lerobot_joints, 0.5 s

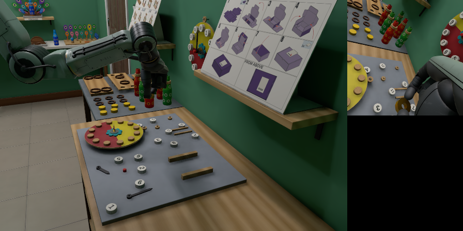R joints 57 23 87 35 -96 -64, 479 -388 252, 0 0 -100, 96 27 0, 11, tips 23 35 129, 24 75 131, 8 54 76, -13 51 68. Torso joints 826. Base. Camera -303 -932 610, 79 45 -42, 51 -86 2
{"j1.pos": 56.9, "j2.pos": 22.7, "j3.pos": 87.5, "j4.pos": 35.1, "j5.pos": -96.2, "j6.pos": -64.3, "grip.pos": 9, "thumb_x.pos": 22.6, "thumb_y.pos": 34.7, "thumb_z.pos": 129.1, "index_x.pos": 23.6, "index_y.pos": 74.8, "index_z.pos": 130.7, "middle_x.pos": 8.1, "middle_y.pos": 54.3, "middle_z.pos": 76.5, "ring_x.pos": -13.4, "ring_y.pos": 51.2, "ring_z.pos": 67.7, "t1.pos": 826.2, "forward.pos": 0.0, "left.pos": 0.0, "turn_left.pos": 0.0}

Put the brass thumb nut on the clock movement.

{"j1.pos": 53.6, "j2.pos": 20.1, "j3.pos": 84.4, "j4.pos": 37.0, "j5.pos": -98.1, "j6.pos": -76.5, "grip.pos": 0, "thumb_x.pos": 22.6, "thumb_y.pos": 37.5, "thumb_z.pos": 127.4, "index_x.pos": 24.0, "index_y.pos": 69.9, "index_z.pos": 128.7, "middle_x.pos": 8.1, "middle_y.pos": 54.3, "middle_z.pos": 76.4, "ring_x.pos": -13.3, "ring_y.pos": 51.3, "ring_z.pos": 67.7, "t1.pos": 826.2, "forward.pos": 0.0, "left.pos": 0.0, "turn_left.pos": 0.0}
